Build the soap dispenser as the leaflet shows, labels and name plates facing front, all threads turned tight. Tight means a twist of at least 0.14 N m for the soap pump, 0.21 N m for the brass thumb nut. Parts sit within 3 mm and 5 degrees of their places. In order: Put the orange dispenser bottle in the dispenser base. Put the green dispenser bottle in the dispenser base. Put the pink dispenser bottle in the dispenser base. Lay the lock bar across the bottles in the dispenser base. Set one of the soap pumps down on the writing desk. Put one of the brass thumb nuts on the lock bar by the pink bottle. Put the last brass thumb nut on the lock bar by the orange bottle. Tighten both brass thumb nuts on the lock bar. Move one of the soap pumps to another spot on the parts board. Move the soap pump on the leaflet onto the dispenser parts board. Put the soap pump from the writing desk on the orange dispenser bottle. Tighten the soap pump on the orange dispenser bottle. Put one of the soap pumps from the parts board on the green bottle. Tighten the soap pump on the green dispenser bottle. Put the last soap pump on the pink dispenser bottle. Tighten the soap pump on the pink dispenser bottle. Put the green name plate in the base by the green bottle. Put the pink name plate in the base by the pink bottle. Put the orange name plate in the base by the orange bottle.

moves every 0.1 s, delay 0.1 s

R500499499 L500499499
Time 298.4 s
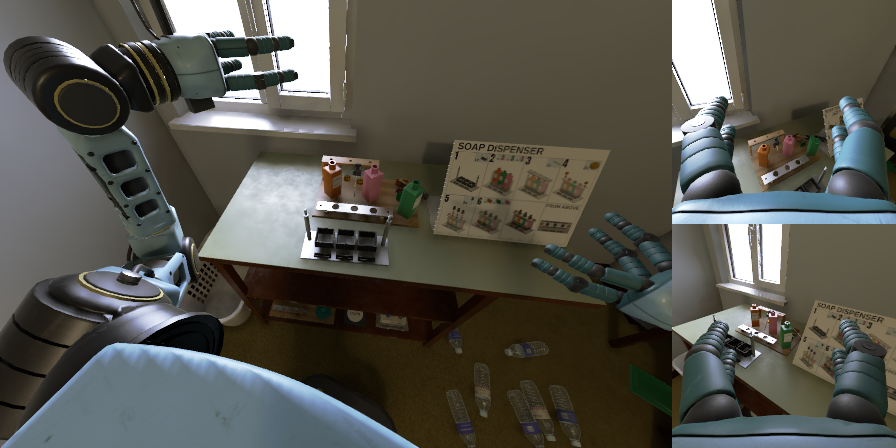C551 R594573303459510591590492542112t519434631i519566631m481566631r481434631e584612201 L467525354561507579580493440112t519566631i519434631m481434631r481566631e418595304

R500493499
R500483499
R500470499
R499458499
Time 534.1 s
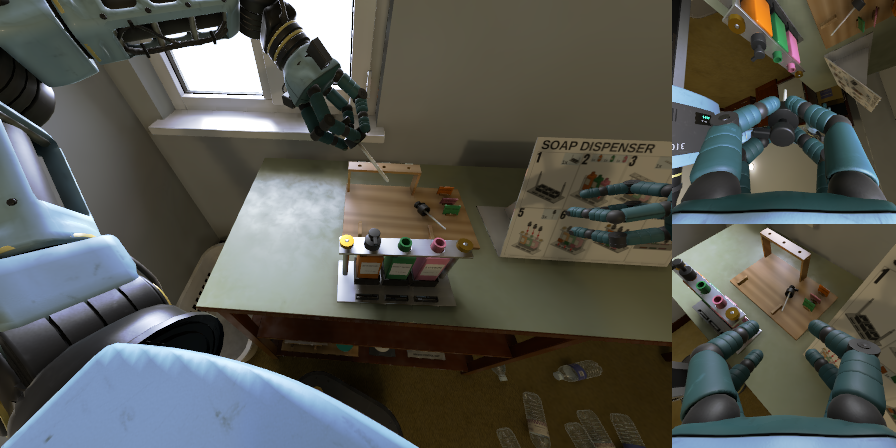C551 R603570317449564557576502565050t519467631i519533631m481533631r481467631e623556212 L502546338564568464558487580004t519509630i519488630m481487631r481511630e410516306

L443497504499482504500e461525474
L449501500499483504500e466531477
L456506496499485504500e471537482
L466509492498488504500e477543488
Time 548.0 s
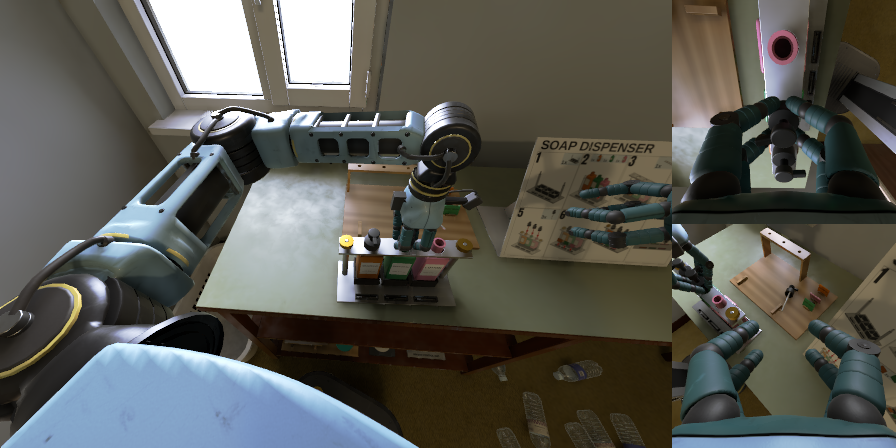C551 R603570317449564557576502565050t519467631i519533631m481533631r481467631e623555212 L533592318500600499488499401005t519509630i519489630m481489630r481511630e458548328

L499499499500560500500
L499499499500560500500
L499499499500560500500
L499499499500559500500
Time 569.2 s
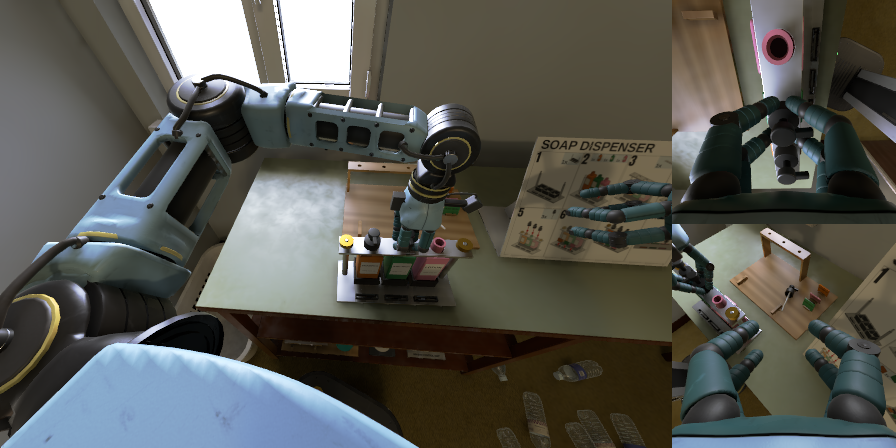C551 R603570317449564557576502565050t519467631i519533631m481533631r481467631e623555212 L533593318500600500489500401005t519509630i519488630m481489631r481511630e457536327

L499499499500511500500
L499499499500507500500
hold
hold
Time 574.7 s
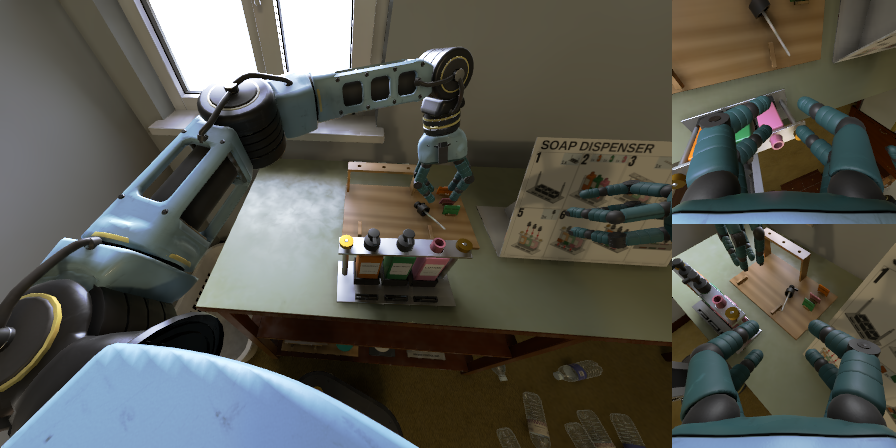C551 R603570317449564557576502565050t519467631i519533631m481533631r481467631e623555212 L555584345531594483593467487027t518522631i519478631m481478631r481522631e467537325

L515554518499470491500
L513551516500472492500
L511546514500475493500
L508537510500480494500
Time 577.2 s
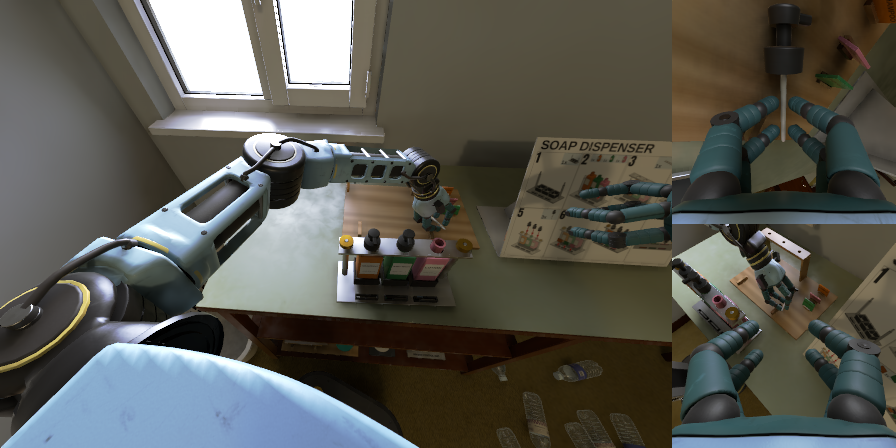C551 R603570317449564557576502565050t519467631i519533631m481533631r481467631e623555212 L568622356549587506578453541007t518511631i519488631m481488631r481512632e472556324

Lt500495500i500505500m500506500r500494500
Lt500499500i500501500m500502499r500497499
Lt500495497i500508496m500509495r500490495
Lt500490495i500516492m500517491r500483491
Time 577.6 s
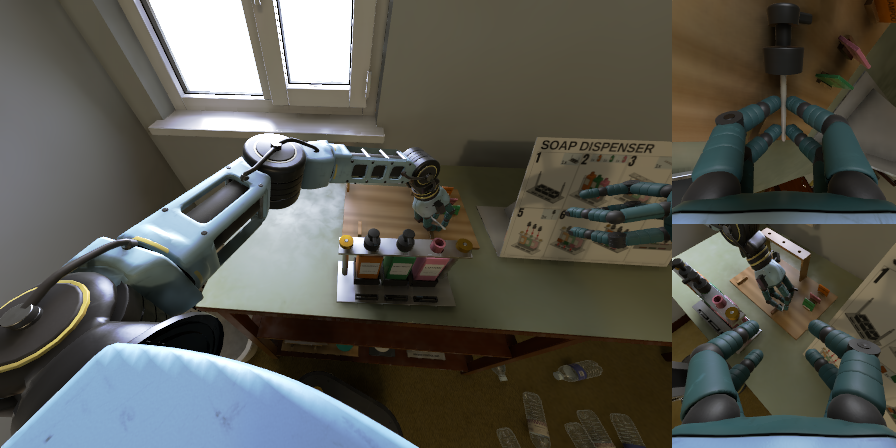C551 R603570317449564557576502565050t519467631i519533631m481533631r481467631e623555212 L568622356549587506578453541003t518509632i519490632m481490632r481509632e472556324

Lt500487494i500520490m500521489r500480489
Lt500488494i500519490
Lm500519490
hold
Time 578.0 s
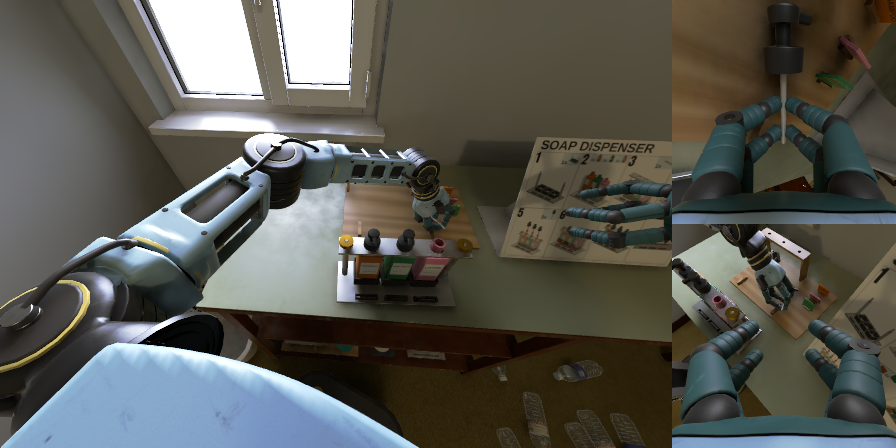C551 R603570317449564557576502565050t519467631i519533631m481533631r481467631e623555212 L568622356549587506578453541000t518507630i519491631m481492631r481507631e472556324

hold
Rt500505500i500495500m500495500r500505500 L498488498
L496477497501501500500
Rt500505500i500495500m500495500 L492469493506509500500
Rt500505500i500495500m500495500r500505500e500501502 L487469489512520500500e480479507
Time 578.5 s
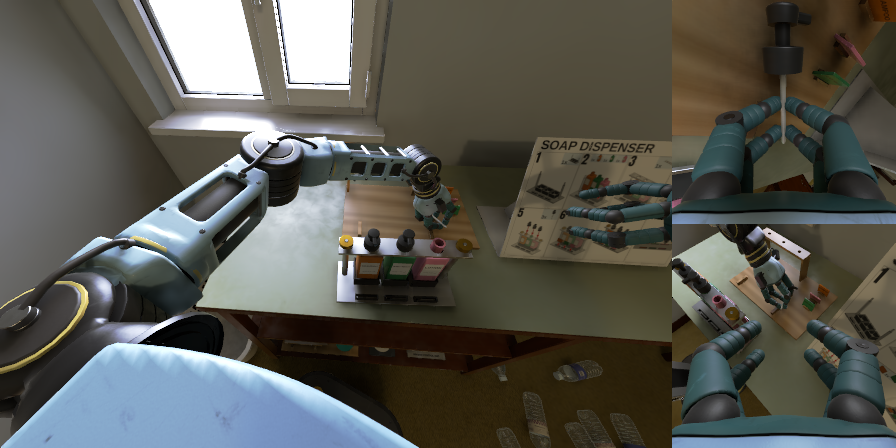C551 R603570317449564557576502565044t519470631i519530631m481530631r481470631e622555212 L568619356549587506578453541000t518507630i519491631m481492631r481507631e471554325

Rt500502500r500503500 L483470485516528499500
Rt500507498i500490498m500490498r500510498 L480471483518532499500
Rt500503499i500496499m500496499r500503499 L479470482519533500500
Rt500507499i500491498m500491498r500509498 L479470481519533500500
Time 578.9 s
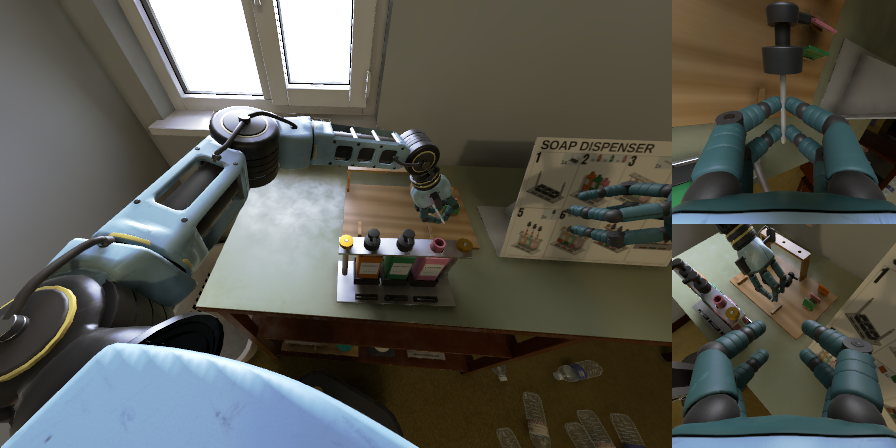C551 R603570317449564557576502565034t519475631i519525631m481525631r481475631e623555212 L563608351551586507585448508000t518507630i519491631m481492631r481507631e462547327

Rt500498501i500503501m500503501r500497501 L479471481518533497500
L479471481517534494500
L479471482517534492500
R497498500 L479471482516534490500
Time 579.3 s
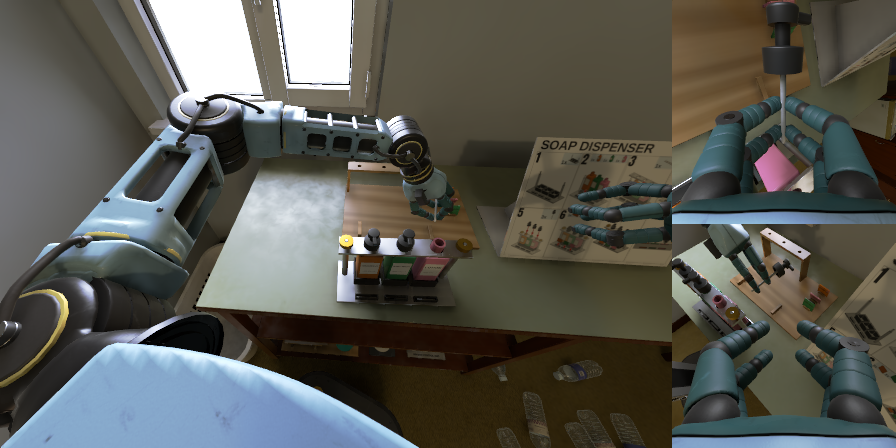C551 R603570317449564557576502565029t519477631i519522631m481522630r481478630e622555212 L556598344556583505578450462000t518507630i519492631m481492631r481507631e450542329

R490493500499496498500 L479471482515534488500
R480486502498491496500 L479471482513534486500
R467478504497486494500 L479471482512534485500
R458471505496482493500 L478472483510534484500
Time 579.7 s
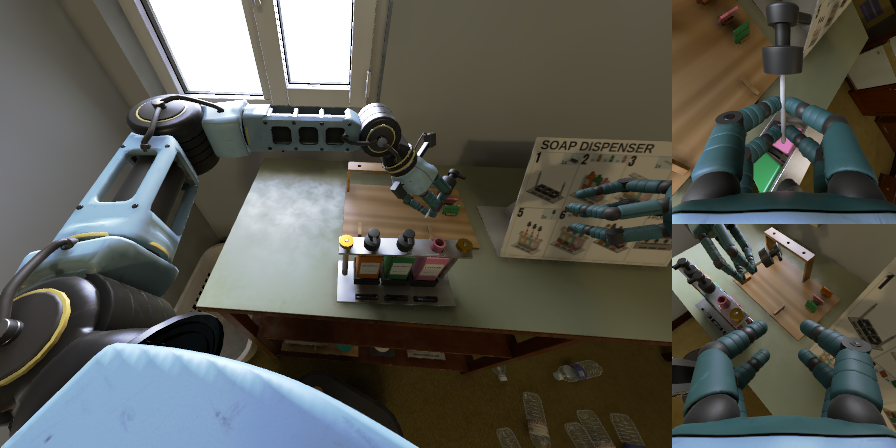C551 R600568317448566554573501569033t519475631i519525631m481525631r481475631e622554214 L550587338567574495547453426000t518507630i519492631m481492631r481507631e437544328

R451467505496478492500 L479472483508533483500
R448464505495477491500 L479472483505533481500
R447464506495476491500 L480472483503534480500e490520497
R446463506495476491500 L480472484501534480500e498516499
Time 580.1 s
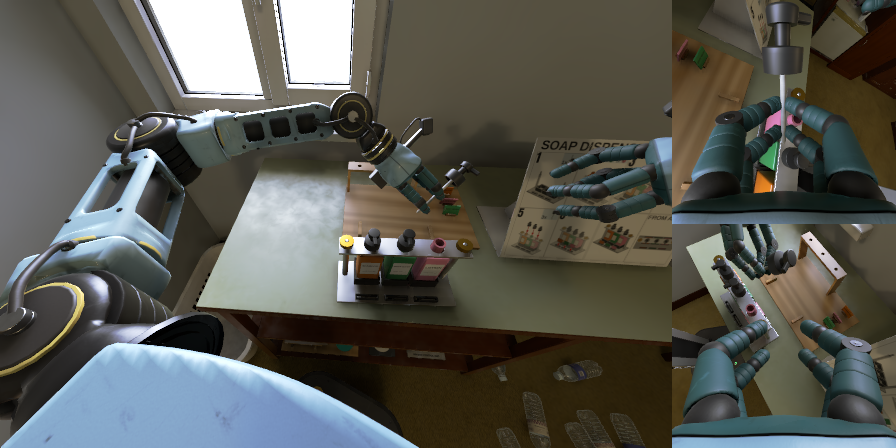C551 R584557318443573537553498585033t519475631i519525631m481525631r481475631e620550229 L543577331574562474504457410000t518507630i519492631m481492631r481507631e428551326

R446464506495476491500 L482473484501532481500e503515500
R447464505495476491500 L484475485500529482500e510514502
R449466504496478491500 L487480487500524486500t500490495
R454471503497480492500 L490485491500518489500
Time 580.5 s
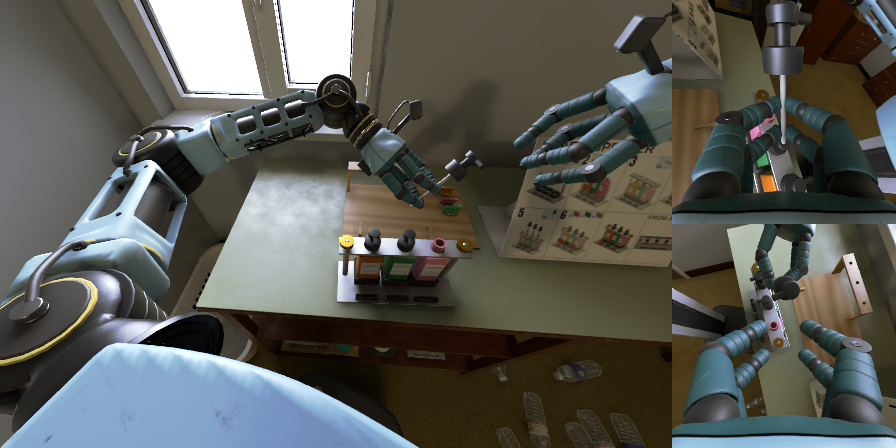C551 R565544320444582515526500597033t519475631i519525631m481525631r481475631e610540248 L536567325571546447460464416000t518507630i519492631m481492631r481507631e427556326

R463484502498486494500 L495491494500511494500
R474497501499491497500
R486503500 L500498498
R495503499500499500500
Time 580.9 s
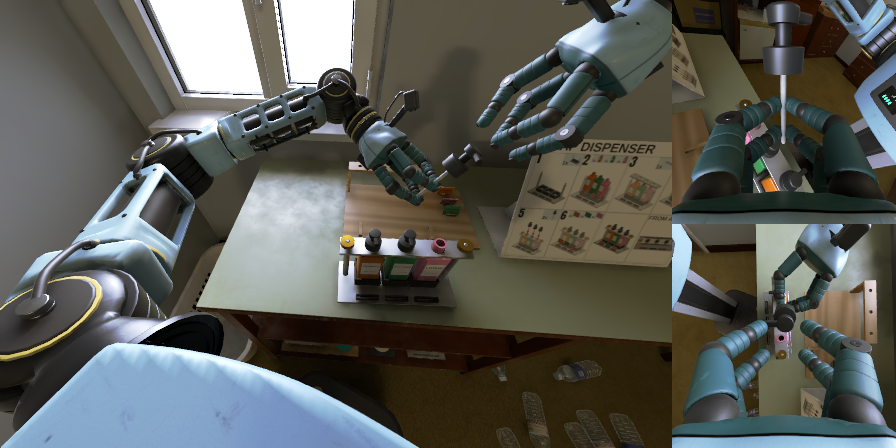C551 R552538321450587501506502600033t519475631i519525631m481525631r481475631e599532259 L534563322565540435443469424000t518507630i519492631m481492631r481507631e430558326

hold
hold
R500499499500500500500
hold
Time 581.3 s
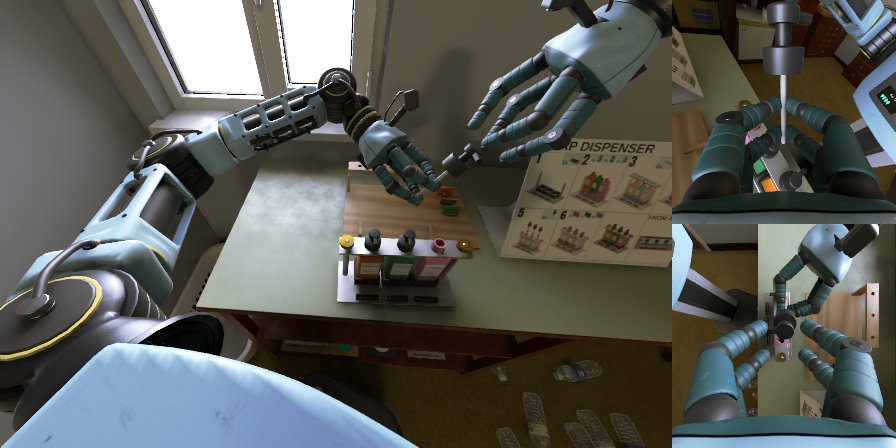C551 R550538321450587501505502600033t519475631i519525631m481525631r481475631e598532259 L534563322565540435443469424000t518507630i519492631m481492631r481507631e430558326

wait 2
R500500498
L501500498
hold
L501500498
hold
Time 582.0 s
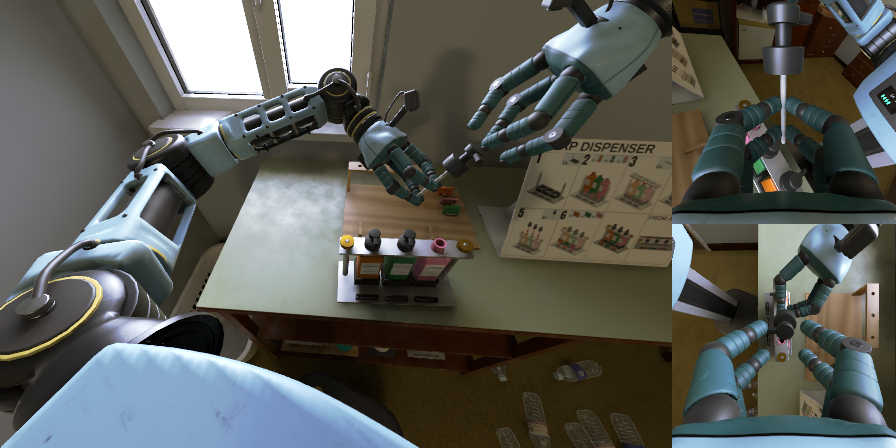C551 R550538321450587500505502600033t519475631i519525631m481525631r481475631e598532259 L534563322565540435443469424000t518507630i519492631m481492631r481507631e430558326

L500499498
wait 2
R495506499499502501500
R490514500497504501500
R486521500
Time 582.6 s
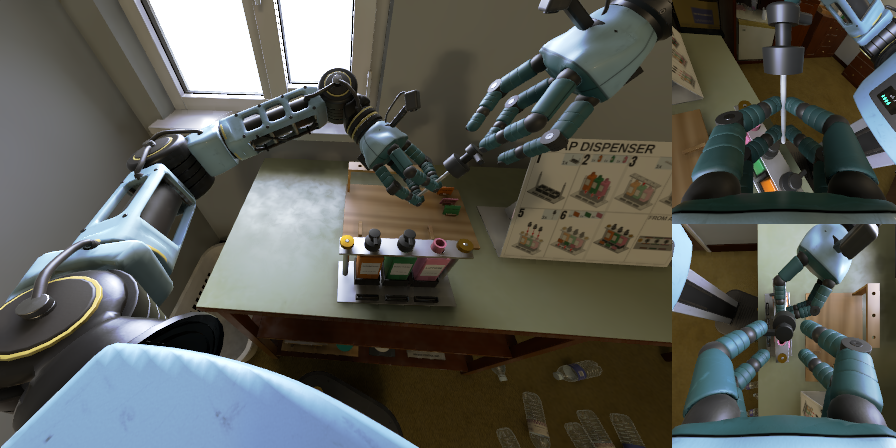C551 R549540321450586501506503600033t519475631i519525631m481525631r481475631e598533260 L534563322565540435443469424000t518507630i519492631m481492631r481507631e430558326

R486522500498502501500
R488519499e503508500
R491515499
R494509498
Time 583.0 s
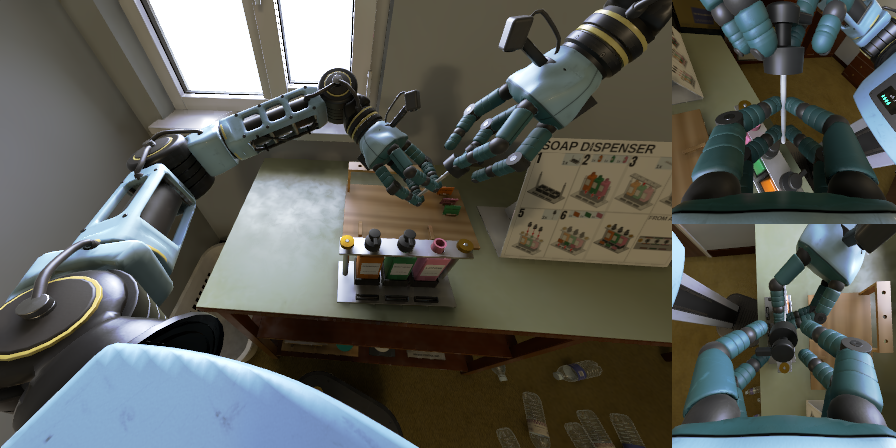C551 R544547321449586500509506599033t519475631i519525631m481525631r481475631e599537260 L534563322565539435443469424000t518507630i519492631m481492631r481507631e430558326

hold
hold
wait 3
R501499499
hold
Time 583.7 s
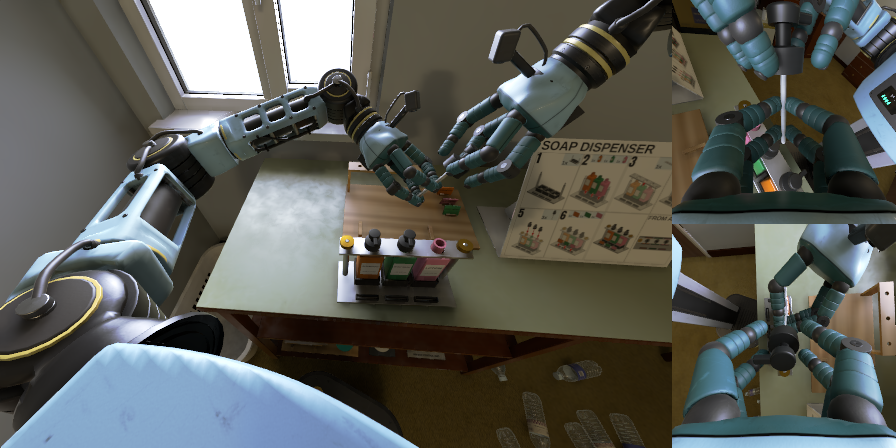C551 R543549321449586500509506599033t519475631i519525631m481525631r481475631e600537260 L534563322565540435443469424000t518507630i519492631m481492631r481507631e430558326

R501500498
hold
hold
hold
R500499499t500505500i500495500m500495500r500504500
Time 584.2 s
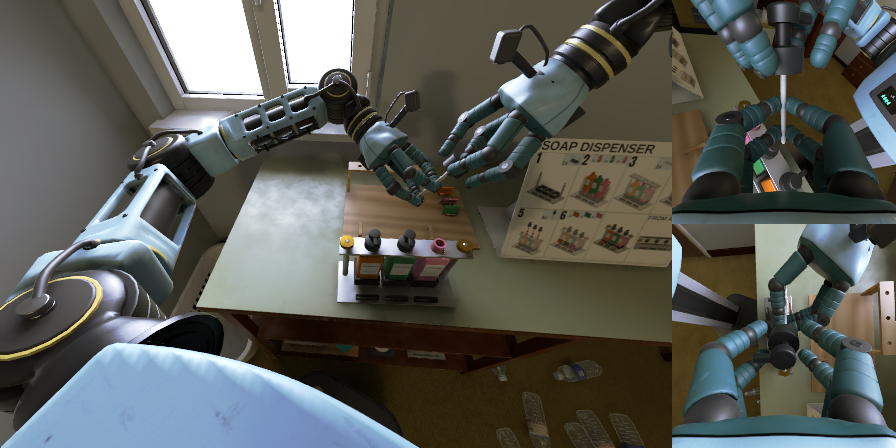C551 R544549321449586500509506599033t519475631i519525631m481525631r481475631e600537260 L534563322565540435443469424000t518507630i519492631m481492631r481507631e430558326

hold
Rt500505500i500495500m500495500r500504500 Lt500490496i500519490m500519490r500482491
Rt500505500i500495500m500495500r500504500
Rt500505500i500495500m500495500r500504500
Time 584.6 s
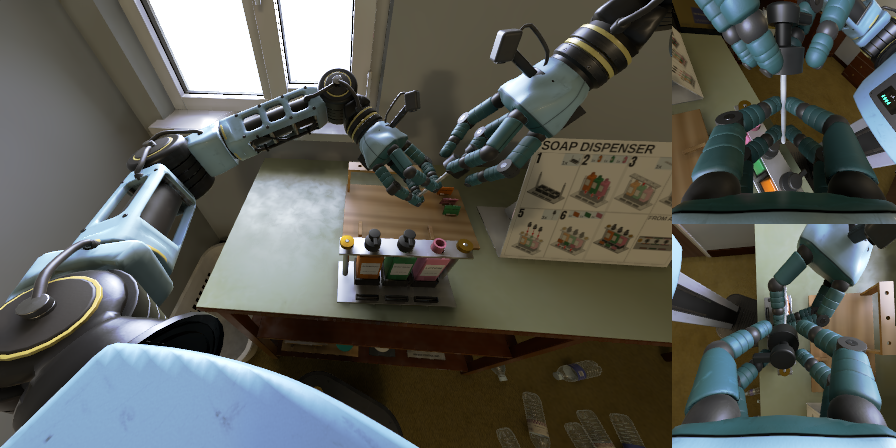C551 R544549321449586500509506599023t519481631i519520631m481520631r481479631e600537260 L534563322565540435443469424000t518507630i519492631m481492631r481507631e430558326

Rt500505500i500495500m500495500r500504500
Rt500500501i500495500m500495500r500504500
Rt500499500i500495500m500495500r500504500
Ri500500499m500495500r500504500
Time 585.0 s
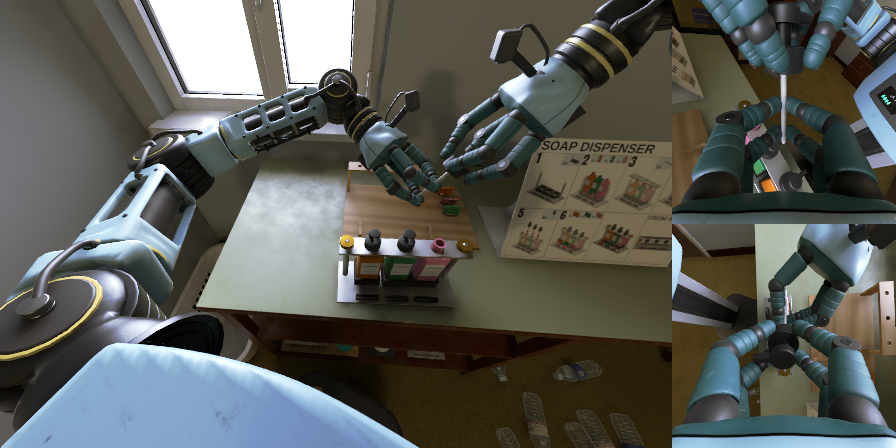C551 R544549321449586500509506599016t519483632i519515631m481514631r481484631e600537260 L534563322565539435443468424000t518507631i519492631m481492631r481507631e430558326

Ri500501500m500495500r500504500
Rm500497500r500504500
Rt500505498i500493498m500495497r500504498
Rt500509497i500487495m500489495r500510496
Rt500510496i500485494m500487493r500512494
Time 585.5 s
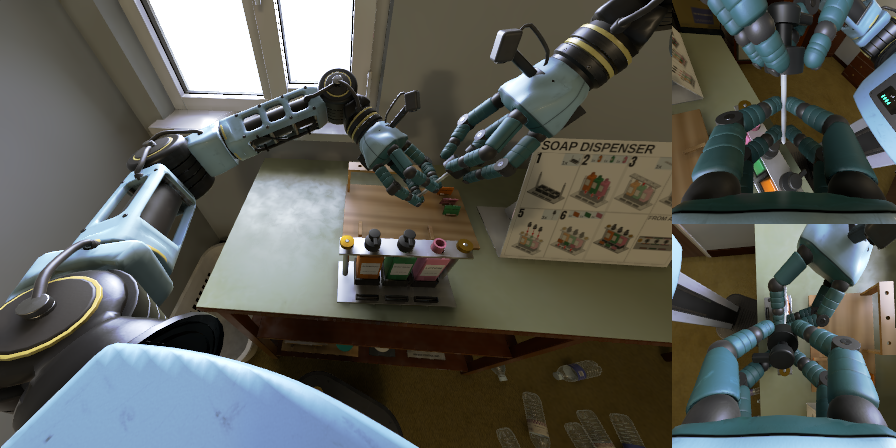C551 R544549321449586500509506599016t519483631i519515631m481511631r481486631e600537260 L534563322565540435443469424000t518507631i519492631m481493631r481507631e430558326

Rt500507498i500489496m500490496r500509496
Rm500492497r500508497
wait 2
Lt500495498i500510496m500510496r500491496
Lt500499500i500501500m500499500r500501500
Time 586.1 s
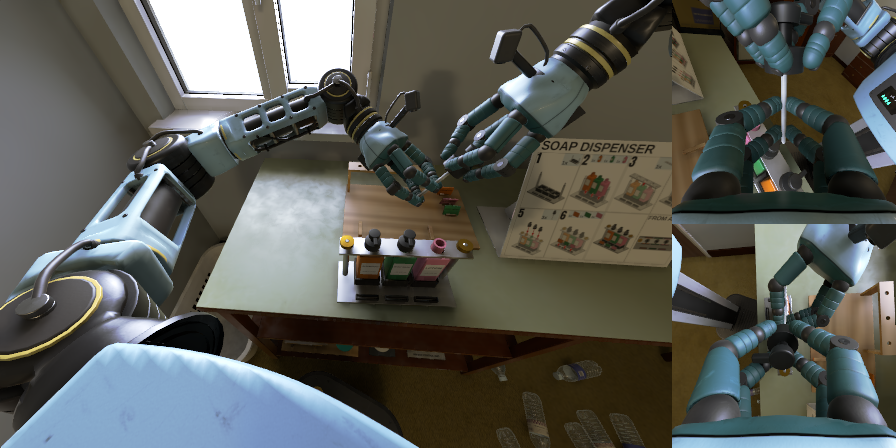C551 R544549321449586500509506599012t519485631i519513631m481509630r481488630e600537260 L534563322565539435443469424000t518507631i519492631m481492631r481507631e430558326

Lt500502500i500498500m500498500r500502500
Lt500504500i500496500m500496500r500503500
Lt500510499i500490499m500490499r500511499
Lt500523499i500477499m500478499r500523499
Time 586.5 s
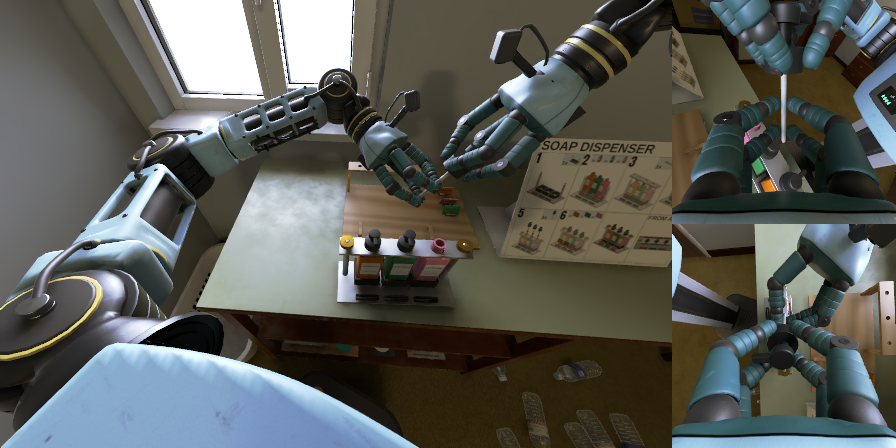C551 R544549321449586500509506599012t519485631i519513631m481509630r481488630e600537260 L534563322565539435443469424006t518511631i519489631m481489631r481511632e430558326

Lt500521500i500479500m500479500
Li500486500
Lt500505500
hold
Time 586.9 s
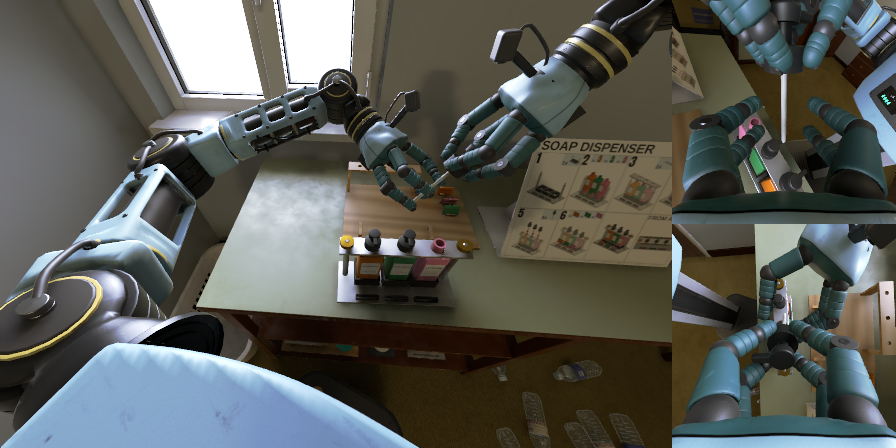C551 R544549321449586500509506599012t519485631i519513631m481509630r481488630e600537260 L534563322565539435443469424048t518533631i519468631m481468631r481531631e430558326

L496497503m500499500r500501500
L489493510
L477489517501498500500
L465488520502495501500
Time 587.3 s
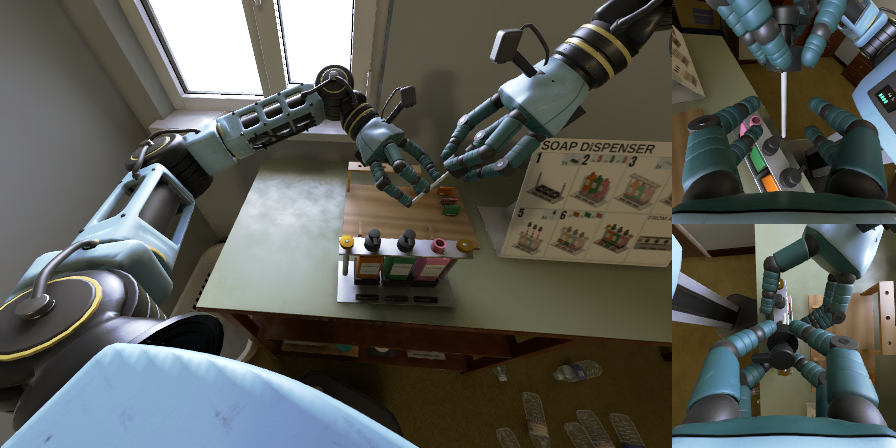C551 R544549321449586500509506599012t519485631i519513631m481509630r481488630e600537260 L532562324565539435443469424049t518533631i519468631m481467631r481533631e430557326

R501503498500500496500 L453492515504490502500
R503508496500500490500 L443500506507484504500
R506516494500499482500 L437506498509480505500
R509523492500499474500 L434509494511478506500
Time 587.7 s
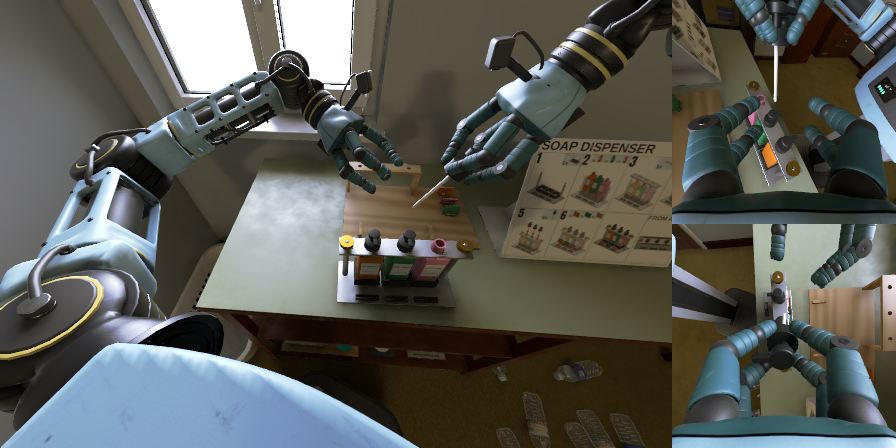C551 R545551321455589499509505599012t519485631i519513631m481509630r481488630e599537259 L515560329573545448456472414049t518533631i519468631m481467631r481533631e415556320

R511527491499498469500e491480501 L434510492511478506500
R512528491499498468500t500507497i500487494m500492496r500509496e490477500 L435511493510477507500
R511527493499499474500t500506498i500489496m500493497r500507497e491478499 L435511493510477507500
R508524495500499483500e495488499 L435511493510477507500e462483415
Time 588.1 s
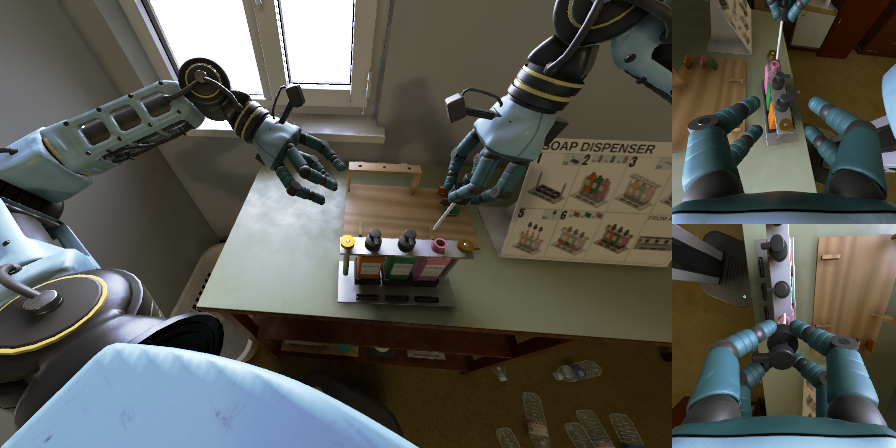C551 R549561318490599498508502600011t519485630i519513630m481508630r481488630e598531260 L492564328580556477485482403049t518533631i519468631m481467631r481533631e391550298

R505518497t499506498e499496499 L438510492510478506500
R502510498 L442510493509480506500
L451509494508483505500
L461507495506486505500
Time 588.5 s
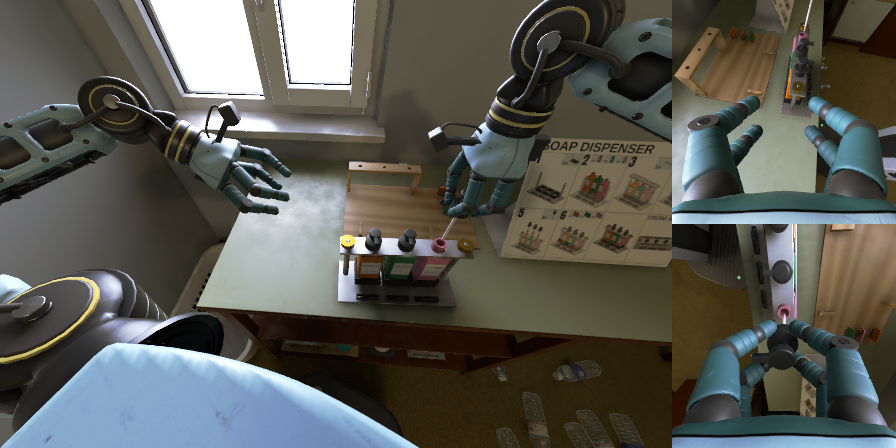C551 R551567318500600498508502600012t519485630i519513631m481508630r481489630e597528260 L470568326578562507513494401049t518533631i519468631m481467631r481533631e380544267

L475504497504491503500
L487502498
hold
hold
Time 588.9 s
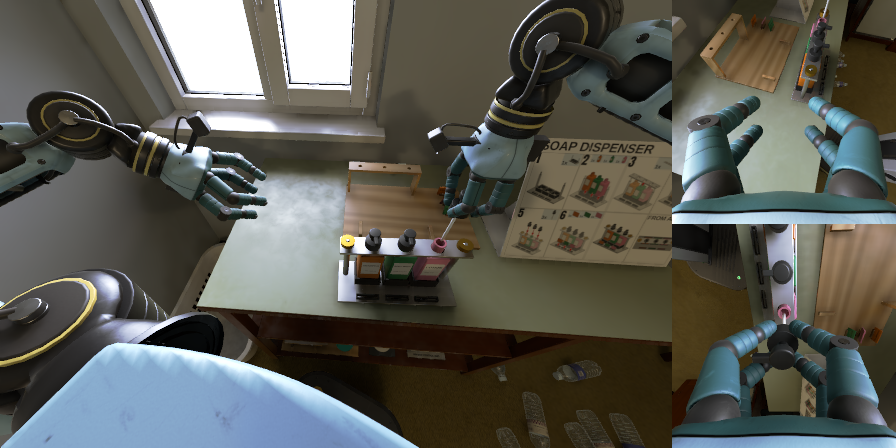C551 R551567318500600498508502600012t519485630i519513631m481508630r481489630e597528260 L461569326575564518523499403049t518533631i519468631m481467631r481533631e380544251

hold
hold
R502503498500500501500i501488495m501494497
R503507498499500502500
R503511498 L501499499
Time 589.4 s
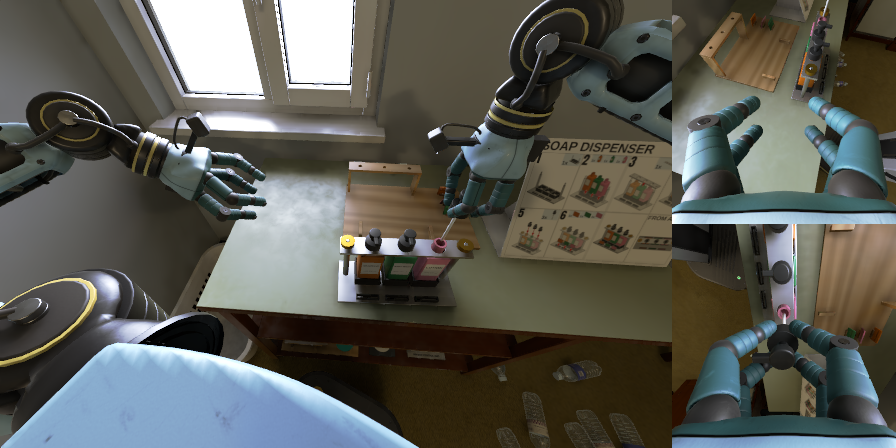C551 R551567318500600498508502600012t519485630i519513631m481508630r481489630e597528260 L461570326575564517523499403049t518533631i519468631m481467631r481533631e380544251

R501514498
R500521498
R500527499
R501533499
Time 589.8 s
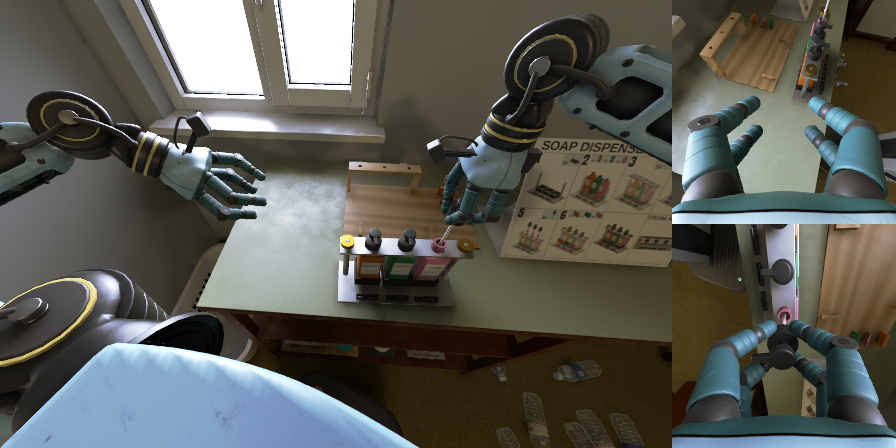C551 R551573318498600497508503600012t519485630i519513631m481509630r481489630e598531259 L461569326575564517523499403049t518533631i519468631m481467631r481533631e380544251

R501535499
R501532498
R500525498
R500515498
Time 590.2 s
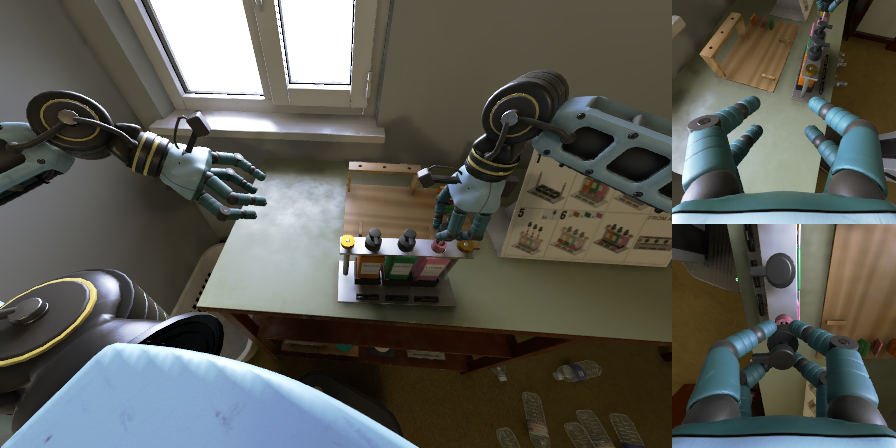C551 R552585318498600497508503600012t519485630i519513631m481509630r481489630e600537260 L461569326575564517523499403049t518533631i519468631m481467631r481533631e380544251

hold
hold
R501499499
hold
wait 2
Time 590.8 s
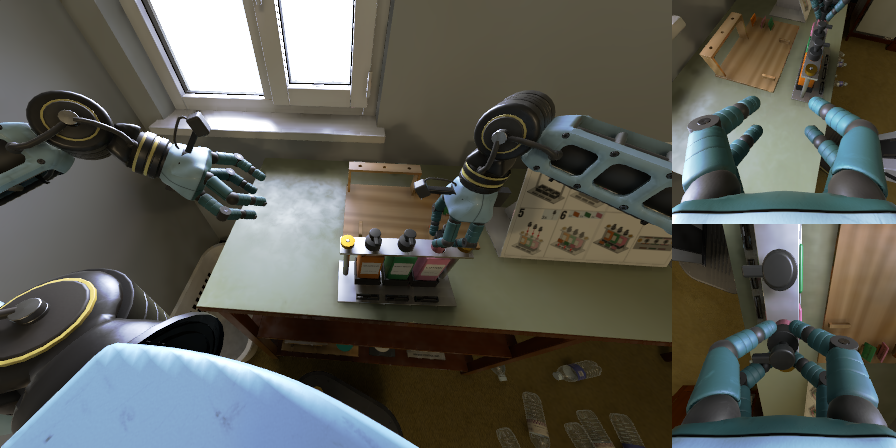C551 R552589318498600497508503600012t519485630i519513631m481509630r481489630e601538260 L461569326575564517523499403049t518533631i519468631m481467631r481533631e380544251

R500500499500501500500
R500501499500503501500
R500503499500504501500
R501503499
R501504499500502500500
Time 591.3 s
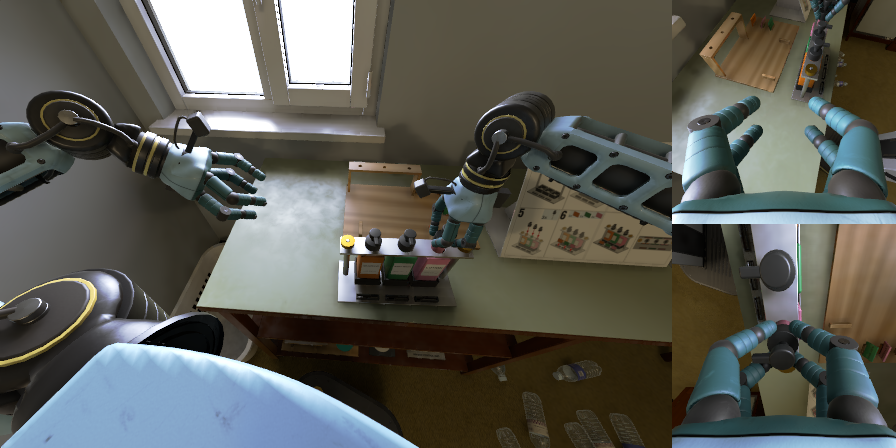C551 R551589318498600497510503599012t519485630i519513631m481509630r481489630e601539260 L461569326575564517523499403049t518533631i519468631m481467631r481533631e380544251

R500505499
R500505499
R500505499
R501504499
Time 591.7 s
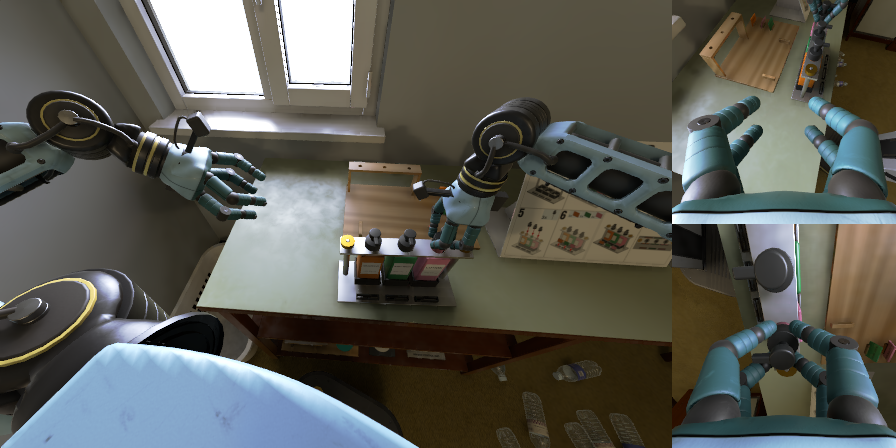C551 R551591318498600497512503599012t519485630i519513631m481509630r481489630e601540260 L461569326575564517523499403049t518533631i519468631m481467631r481533631e380544251

Rm501494498r501506498
hold
R500500498
hold
Ri501487494m501494498r501507497
R501500499500512500500t500509497i501484492m501491496r501510496
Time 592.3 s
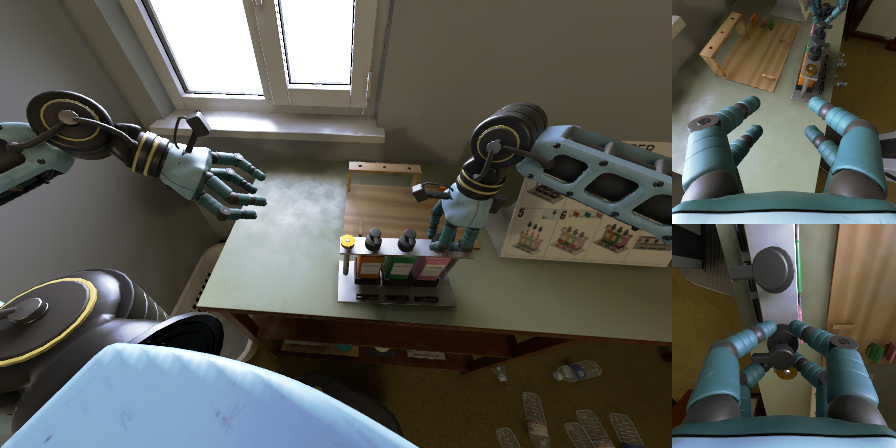C551 R551592318498600497512503599012t519485630i519513631m481509630r481488630e601540260 L461569326575564517523499403049t518533631i519468631m481467631r481533631e380544251

R501500498500533500500i501483492m501490496r501511496e501495498
R501500498500551500500m501490496r501511496
R501500497501560500500t499510496i501483492m501490496r501512495
R500500497501562500500t499512496i501481491m501488495r501514494
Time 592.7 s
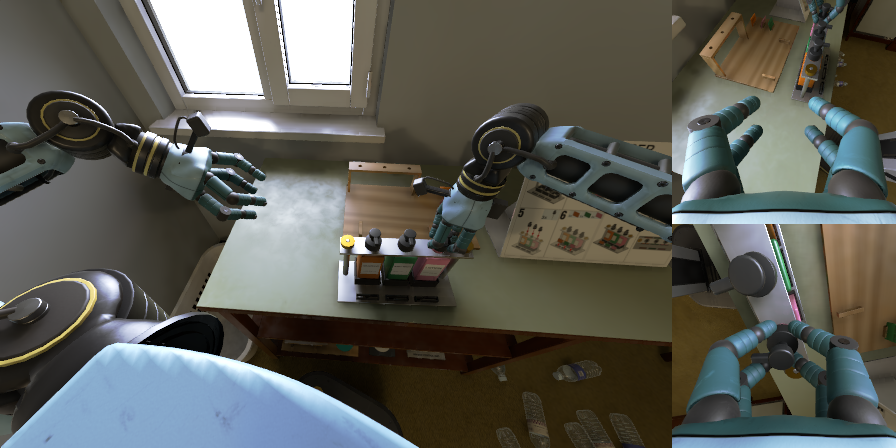C551 R552592318497600498544503590011t519485630i519512630m481508630r481489630e601539259 L461569326575564517523499403049t518533631i519468631m481467631r481533631e380544251

R500500497500563500500t499513494i501479489m501486493r501515492
R500500498500563500500t500514494i501478488m501485492r501516492
R500500498500563500500i501478488m501485492r501515492e499490498
R500500498500563500500i501478488m501486493r501515493
